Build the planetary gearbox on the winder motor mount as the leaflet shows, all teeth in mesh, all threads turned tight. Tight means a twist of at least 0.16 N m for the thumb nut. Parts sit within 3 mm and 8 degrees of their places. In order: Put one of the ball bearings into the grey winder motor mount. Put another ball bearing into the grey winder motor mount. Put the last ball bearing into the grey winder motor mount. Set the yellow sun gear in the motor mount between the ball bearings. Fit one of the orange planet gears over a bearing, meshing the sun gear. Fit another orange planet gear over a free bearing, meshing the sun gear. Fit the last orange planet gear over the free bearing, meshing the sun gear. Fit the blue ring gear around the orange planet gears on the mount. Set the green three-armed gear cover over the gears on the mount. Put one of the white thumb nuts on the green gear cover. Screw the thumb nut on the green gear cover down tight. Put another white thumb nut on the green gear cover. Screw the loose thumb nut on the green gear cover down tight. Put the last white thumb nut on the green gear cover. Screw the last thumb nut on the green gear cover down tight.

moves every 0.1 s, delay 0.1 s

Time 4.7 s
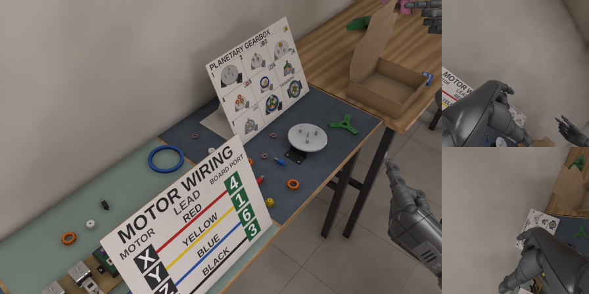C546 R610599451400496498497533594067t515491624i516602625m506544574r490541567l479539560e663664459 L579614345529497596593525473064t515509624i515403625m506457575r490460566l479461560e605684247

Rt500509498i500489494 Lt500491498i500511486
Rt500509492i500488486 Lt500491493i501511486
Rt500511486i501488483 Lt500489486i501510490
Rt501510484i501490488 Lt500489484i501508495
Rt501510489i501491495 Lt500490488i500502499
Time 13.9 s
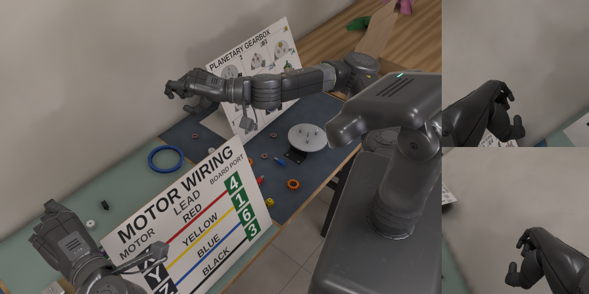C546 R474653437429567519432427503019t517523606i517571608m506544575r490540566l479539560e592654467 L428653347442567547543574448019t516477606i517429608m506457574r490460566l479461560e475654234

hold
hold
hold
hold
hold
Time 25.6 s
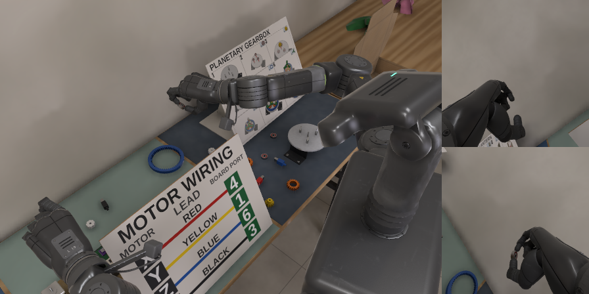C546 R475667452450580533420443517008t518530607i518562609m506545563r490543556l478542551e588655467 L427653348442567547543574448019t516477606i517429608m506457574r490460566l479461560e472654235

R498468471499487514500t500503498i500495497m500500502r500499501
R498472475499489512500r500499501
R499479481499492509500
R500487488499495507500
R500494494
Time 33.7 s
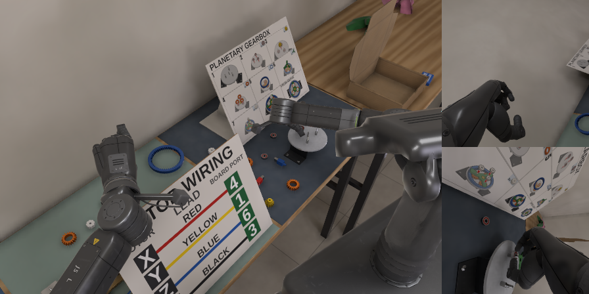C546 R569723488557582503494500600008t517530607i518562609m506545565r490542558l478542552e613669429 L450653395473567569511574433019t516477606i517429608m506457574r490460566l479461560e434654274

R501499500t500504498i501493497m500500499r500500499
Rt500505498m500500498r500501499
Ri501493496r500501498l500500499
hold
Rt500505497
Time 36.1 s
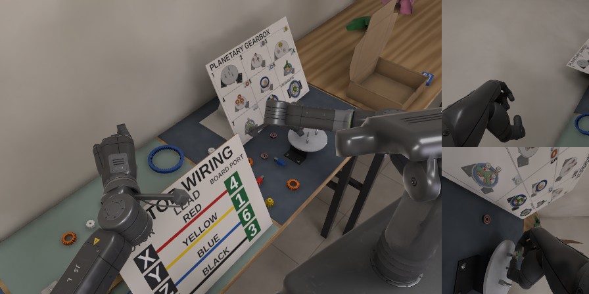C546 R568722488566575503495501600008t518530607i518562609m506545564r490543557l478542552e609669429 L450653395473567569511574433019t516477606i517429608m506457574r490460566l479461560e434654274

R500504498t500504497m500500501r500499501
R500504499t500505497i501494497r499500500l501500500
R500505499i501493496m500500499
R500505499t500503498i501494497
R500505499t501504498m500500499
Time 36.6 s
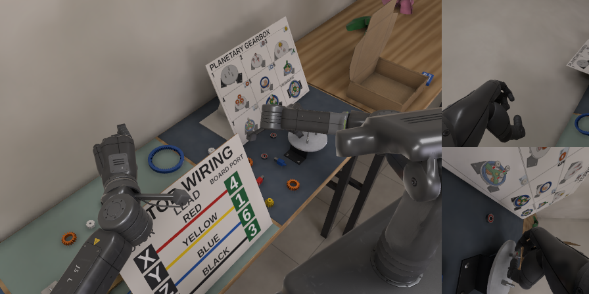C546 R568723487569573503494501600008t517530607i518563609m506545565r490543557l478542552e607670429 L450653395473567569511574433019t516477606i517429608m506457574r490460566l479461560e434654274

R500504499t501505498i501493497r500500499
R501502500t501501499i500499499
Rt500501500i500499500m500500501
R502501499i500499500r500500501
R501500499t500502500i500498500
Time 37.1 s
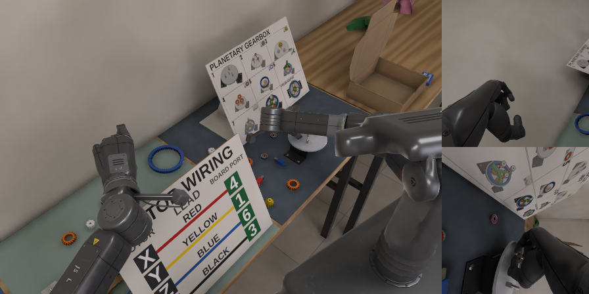C546 R568726487569573503494501600002t518534605i519557606m506545564r490543557l478542552e606671428 L450653395473567569511574433019t516477606i517429608m506457574r490460566l479461560e434654274

hold
Rt500502500i500498500
Rl500499501
Rm500500501
Rt500498501i500503501m500500502r500499502l501500501
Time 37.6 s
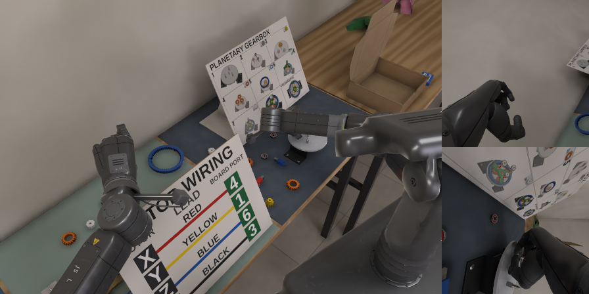C546 R568726487569573503494501600000t518536605i519555606m506545564r490543558l478541552e606671428 L450653395473567569511574433019t516477606i517429608m506457574r490460566l479461560e434654274

Rt500493502i499510502m500497504r500500503l501499504
Rt499491500i498514501m500500506r500499505l500499503
Rt500491501i498513501m500500506r500500504
Rt499492502i498510500m500501506l500500502
Rt500496500i499505500r500500502
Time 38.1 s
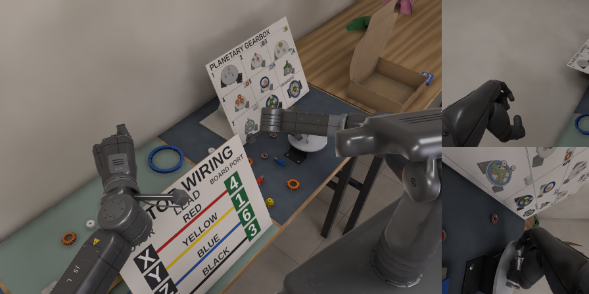C546 R568726487568573503494501600013t517528606i517567607m506544571r490542563l478540556e606671428 L450653395473567569511574433019t516477606i517429608m506457574r490460566l479461560e434654274

Ri500502500
Rt500499499i500499500l500500502
R501497500i500498500r500499501
R501493500t500499500i500499500
R501484499r500499501
R500476499l501499501
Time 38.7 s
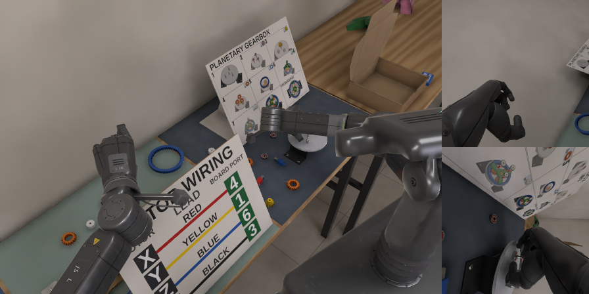C546 R568725487569573503494501600019t517523606i517571608m506544574r490541565l478540559e606671428 L450653395473567569511574433019t516477606i517429608m506457574r490460566l479461560e434654274

R499470500500501503500
R497468502500501506500
R495471503500501510500e508485504
R492478504500500514500
R489485506499500517500
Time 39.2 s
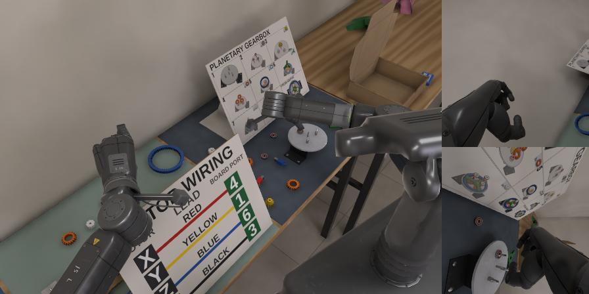C546 R566713488563577503494501600019t517523606i517571608m506544574r490540566l479539560e609666430 L450653395473567569511574433019t516477606i517429608m506457574r490460566l479461560e434654274

R488490506499500520500
R487492506499500521500
R487494506499500521500
R485498507499500520500
R484503508500500520500
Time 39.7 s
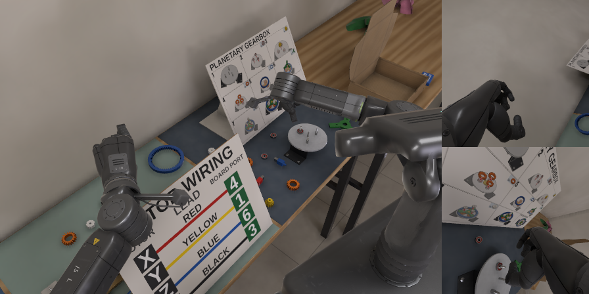C546 R559708491536593502494501600019t517523606i517571608m506544574r490540566l479539560e614664430 L450653395473567569511574433019t516477606i517429608m506457574r490460566l479461560e434654274

R483507509500501519500
R483511508500501518500
R485516506499500515500
R489521505500500512500
R494525503500500507500
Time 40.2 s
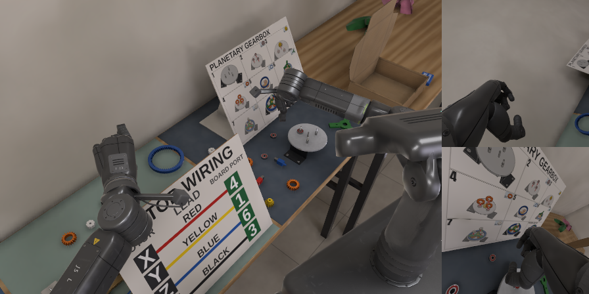C546 R550713495507600500495500600019t517523606i517571608m506544574r490540566l479539560e616668429 L450653395473567569511574433019t516477606i517429608m506457574r490460566l479461560e434654274

R498530501500500504500
R500529499e499509497
R501527499
R500519499
R501513499
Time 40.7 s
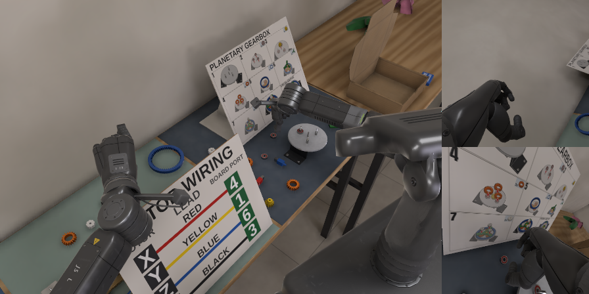C546 R548726496500600500495500600019t517523606i517571608m506544574r490540566l479539560e615674427 L450653395473567569511574433019t516477606i517429608m506457574r490460566l479461560e434654274

R500505499
hold
hold
hold
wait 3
R501503500
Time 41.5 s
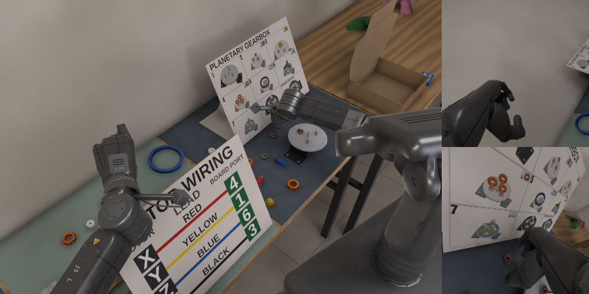C546 R548730496500600500495500600019t517523606i517571608m506544574r490540566l479539560e615675426 L450653395473567569511574433019t516477606i517429608m506457574r490460566l479461560e434654274

R501508500
R501516500
R501520500
R501519500
R501514500
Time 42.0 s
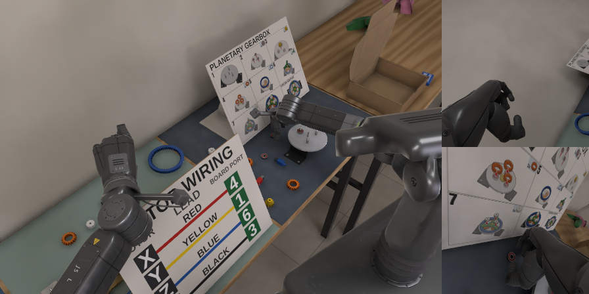C546 R548736496500600500495500600019t517523606i517571608m506544574r490540566l479539560e614677426 L450653395473567569511574433019t516477606i517429608m506457574r490460566l479461560e434654274

R500508499
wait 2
R501499500
hold
Rt500502500i500497500
Rt500505500i500495500
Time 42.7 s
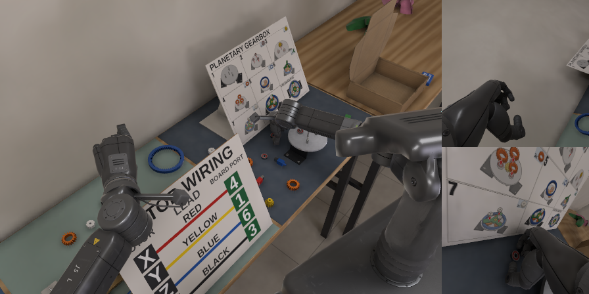C546 R548740496500600500495500600019t517523606i517571608m506544574r490540566l479539560e613679425 L450653395473567569511574433019t516477606i517429608m506457574r490460566l479461560e434654274

hold
Ri501495500
Ri501495500
Rt501501500i501495500
Rt500502500i500495500
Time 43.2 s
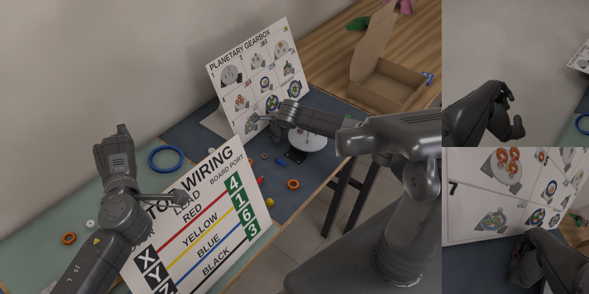C546 R548740496500600500495500600010t517528606i518563608m506544574r490540566l479539560e613679425 L450653395473567569511574433019t516477606i517429608m506457574r490460566l479461560e434654274

Ri500497500
Ri500498498m500500499l500500499
Rt501503499i501497498m500500497r500500498l500500498
Rt501503499i501495498r500500497l501500497
Rt501504498m500500497r500500497
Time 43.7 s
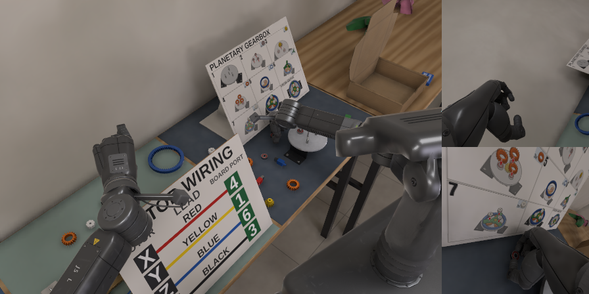C546 R548740496500600500495500600008t518530606i518562608m506544573r490540565l478539558e613679425 L450653395473567569511574433019t516477606i517429608m506457574r490460566l479461560e434654274

Rt500504498i501494498m500500497r500500497l501501498
hold
Rt499505498i501493497m500500497r500500497l500501498
hold
R501499499t499506497i501491496m500500497r500501497l500500498
R501498499
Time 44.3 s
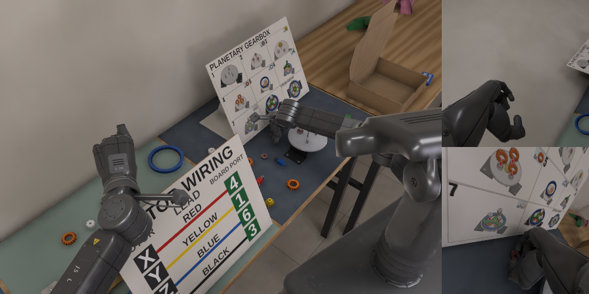C546 R548739496500600500495500600008t518530607i518562608m506544568r490540560l479540555e613679425 L450653395473567569511574433019t516477606i517429608m506457574r490460566l479461560e434654274

R501493499t500507496i502490495m500500497r500501498l500501498
R501487499
R501476500m500501498r500501498l500501498
R501466499
R501457499500499500500e507482507
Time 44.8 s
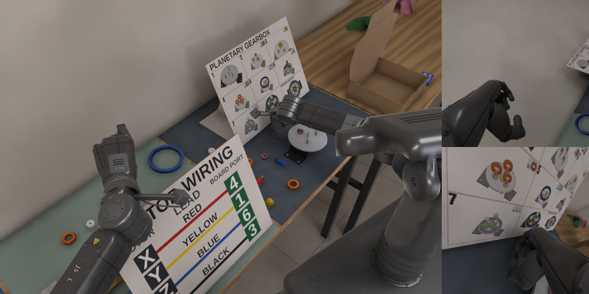C546 R548734496500600500495500600008t517530607i518562608m506544564r490542557l478541552e614678425 L450653395473567569511574433019t516477606i517429608m506457574r490460566l479461560e434654274

R502451498500498500500m500500499r499501499l500501499e509479507
R505453495500495500500e514480505
R510461491500491500500
R516472486500487500500
R521482482500483500500
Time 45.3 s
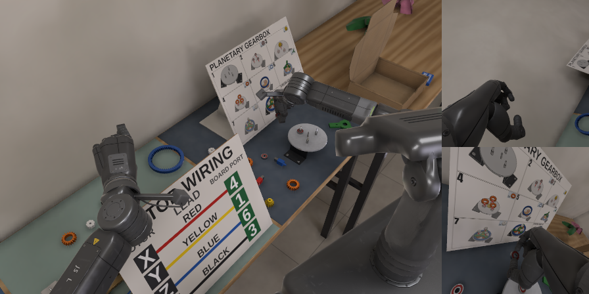C546 R550714494500600500486500599008t517530607i518562608m506545563r489543556l478542551e620669428 L450653395473567569511574433019t516477606i517429608m506457574r490460566l479461560e434654274

R524490479500480500500
R526494477500479500500
R528498475499479500500
R530502473499479500500
R529505474499481500500
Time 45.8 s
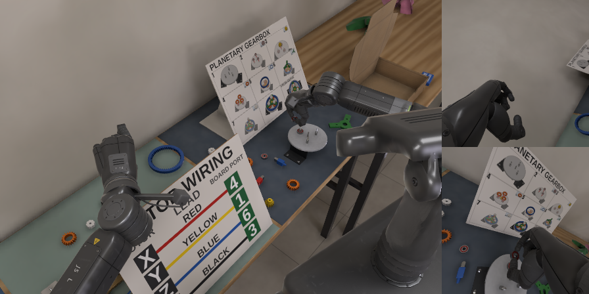C546 R562710484500600501455500589008t517530607i518562608m506545563r489543556l478542551e640666423 L450653395473567569511574433019t516477606i517429608m506457574r490460566l479461560e434654274

R525508478500485500500
R518510484500489500500
R511511490500493500500
R505509495
R501508498
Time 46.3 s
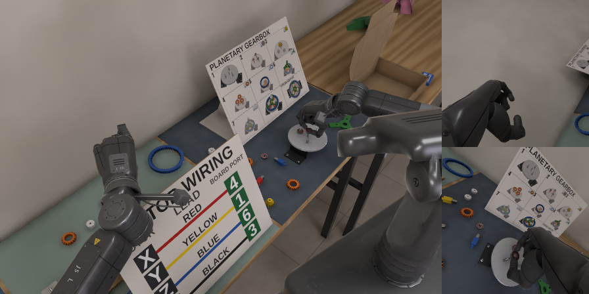C546 R572715476500600501438499578008t517530607i518562608m506545563r489543556l478542551e654662416 L450652395473567569511574433019t516477606i517429608m506457574r490460566l479461560e434654274

R500506499
R500504499
hold
R500500500
hold
hold
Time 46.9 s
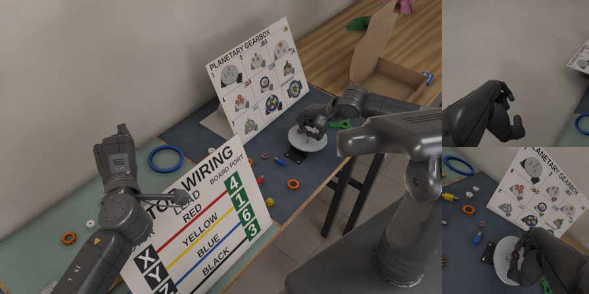C546 R572717475500600501438500578008t517530607i518562608m506545563r489543556l478542551e654663415 L450653395473567569511574433019t516477606i517429608m506457574r490460566l479461560e434654274

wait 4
R500500499
R500502500499500501500
R500504501
R500505501
R500505500
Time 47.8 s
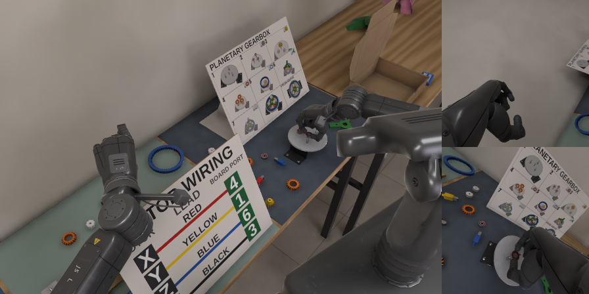C546 R572718476500600500438500578008t517530607i518562608m506545563r489543556l478542551e654663415 L450653395473567569511574433019t516477606i517429608m506457574r490460566l479461560e434654274

R500505499
R500505499
R500506499
R500506499
R500505499
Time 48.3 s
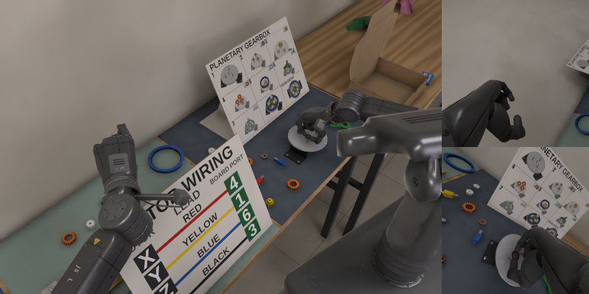C546 R572722476500600500438500578008t517530607i518562608m506545563r489543556l478542551e654664415 L450653395473567569511574433019t516477606i517429608m506457574r490460566l479461560e434654274

R500505500
R500505500
R500505500
R500499499
hold
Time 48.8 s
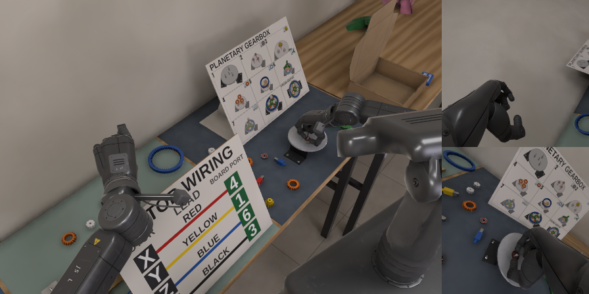C546 R572724476499600500438500578008t517530607i518562608m506545563r489543556l478542551e653665415 L450652395473567569511574433019t516477606i517429608m506457574r490460566l479461560e434654274

hold
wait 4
R500498500
R500496500
R500495500
hold
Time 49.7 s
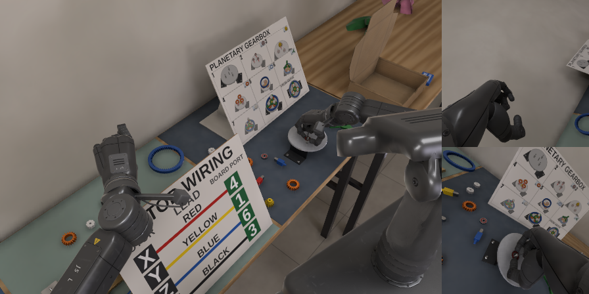C546 R572723476500600500438500578008t517530607i518562608m506545563r489543556l478542551e653665415 L450653395473567569511574433019t516477606i517429608m506457574r490460566l479461560e434654274

R500497499
hold
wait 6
R500499500
R500500500
R500502500
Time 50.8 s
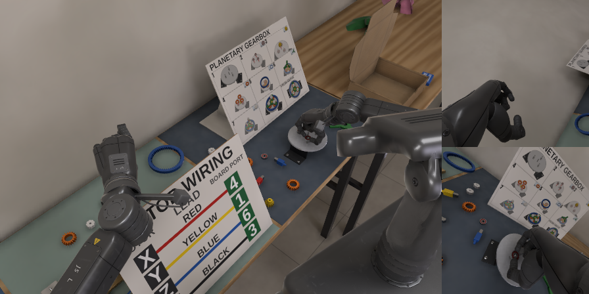C546 R572722476500600500438500578008t517530607i518562608m506545563r489543556l478542551e654665415 L450653395473567569511574433019t516477606i517429608m506457574r490460566l479461560e434654274

R500505500
R500506499
R500506499
R500499499
hold
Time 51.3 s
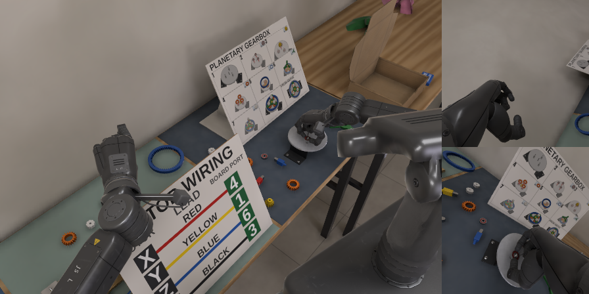C546 R572723476499600500438499578008t517530606i518562608m506545563r489543556l478542551e653666415 L450652395473567569511574433019t516477606i517429608m506457574r490460566l479461560e434654274

hold
hold
hold
hold
R500498500
R500497500
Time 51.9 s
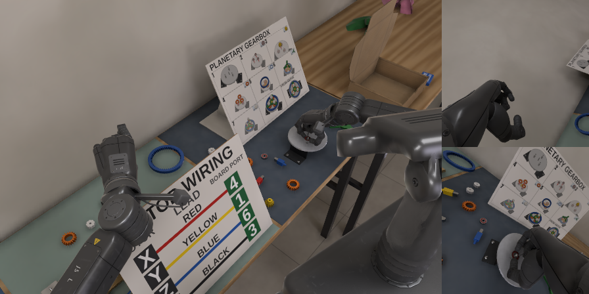C546 R572723476500600500438500578008t517530606i518562608m506545563r489543556l478542551e653665415 L450653395473567569511574433019t516477606i517429608m506457574r490460566l479461560e434654274

R500496500
R500496499
hold
hold
hold
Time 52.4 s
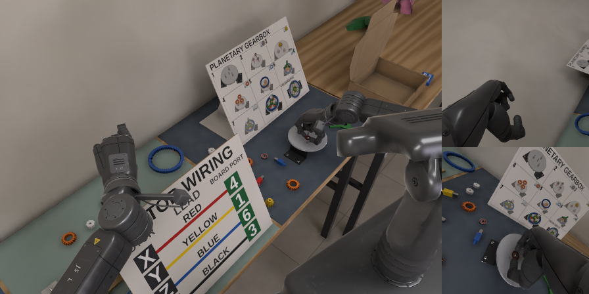C546 R572722476500600500438500578008t517530607i518562608m506545563r489543556l478542551e653665415 L450653395473567569511574433019t516477606i517429608m506457574r490460566l479461560e434654274

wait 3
R501499500500500499500
hold
R501500501
R500502500
R500504500
R500506499
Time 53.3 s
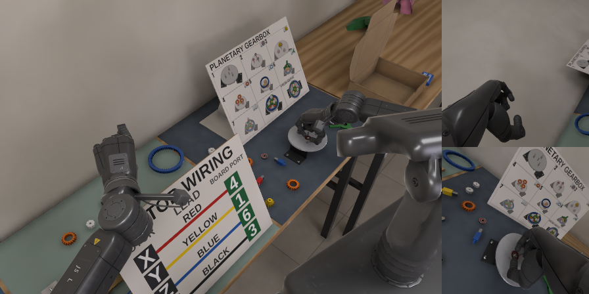C546 R572723476500600500438500578008t517530607i518562608m506545563r489543556l478542551e653665415 L450653395473567569511574433019t516477606i517429608m506457574r490460566l479461560e434654274

R500499500t500506497
Rt499505497i501492496
hold
hold
hold
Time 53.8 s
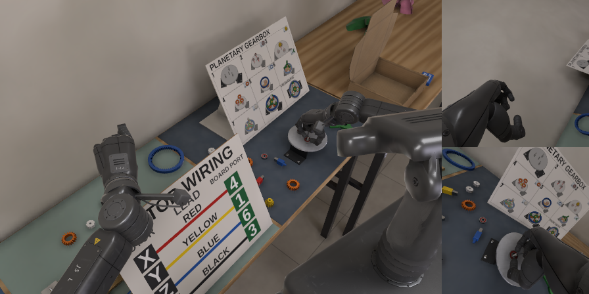C546 R572723476501600500438501578008t517530607i518561608m506545563r489543556l478542551e653666415 L450653395473567569511574433019t516477606i517429608m506457574r490460566l479461560e434654274

hold
R500498500
R500497500t500507496i502491495
R500496500
R500496500t500506497i502492496
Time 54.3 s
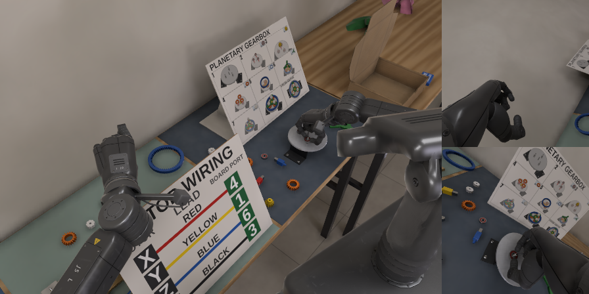C546 R572723476500600500438500578008t517530607i518561608m506545563r489543556l478542551e653665415 L450652395473567569511574433019t516477606i517429608m506457574r490460566l479461560e434654274

R500497499t500503497i501494497
Rt500502498i501495498
R500499499m500500501r500500501l501499501
Rm500500502
hold
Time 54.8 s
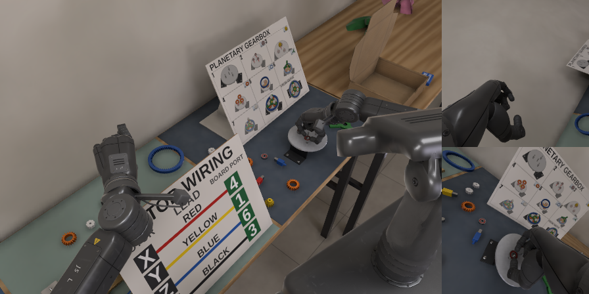C546 R572722476500600500438500578008t517530607i518562609m506545563r489543556l478542551e653665415 L450653395473567569511574433019t516477606i517429608m506457574r490460566l479461560e434654274

hold
hold
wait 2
R500499500500500502500
R501499500498500506500
R502499500497500509500
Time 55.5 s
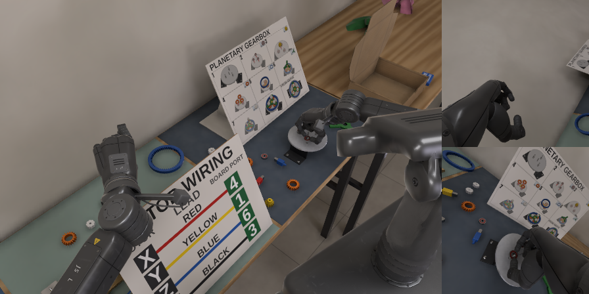C546 R572722476500600500438500578008t517530607i519562609m506545565r490542557l478541552e653665415 L450653395473567569511574433019t516477606i517429608m506457574r490460566l479461560e434654274

R502499500497500510500
R502500499498500508500
R501501500
R500503499
R499504499
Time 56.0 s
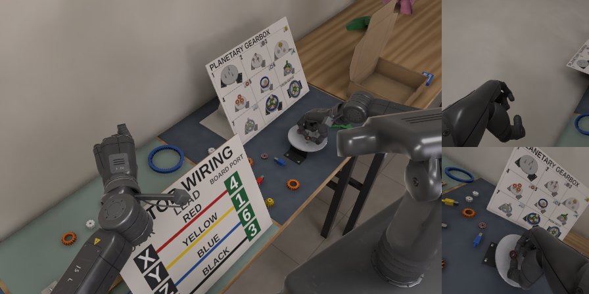C546 R572722476487599496438495578008t517530607i519562609m506545565r490542557l478541552e656664413 L450652395473567569511574433019t516477606i517429608m506457574r490460566l479461560e434654274

R500505499
R500504500
R500504500
R500504500
R500504499
